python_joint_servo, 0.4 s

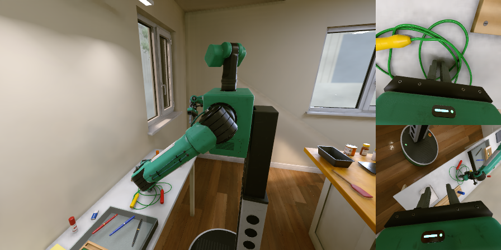R joints 109 102 -113 122 -64 81 -145, 355 -423 1203, -6 53 -85, 30 82 49, 40. L joints 50 9 -89 63 -125 68 56, 558 0 812, 0 0 -100, -8 -100 0, 10. Torso joints 863. Base. Camera 20 804 1606, 28 -91 -31, -96 -29 -1
right.servo_j([1.909, 1.778, -1.979, 2.132, -1.123, 1.412, -2.536])
right.gripper.move(0.040)
left.servo_j([0.871, 0.155, -1.555, 1.106, -2.180, 1.194, 0.985])
left.gripper.move(0.010)
torso.move(0.863)
base.move(0.000, 0.000, 0.000)

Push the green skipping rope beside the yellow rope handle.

right.servo_j([1.909, 1.778, -1.979, 2.131, -1.122, 1.413, -2.538])
left.servo_j([0.867, 0.196, -1.560, 1.153, -2.192, 1.193, 0.997])
left.gripper.move(0.090)
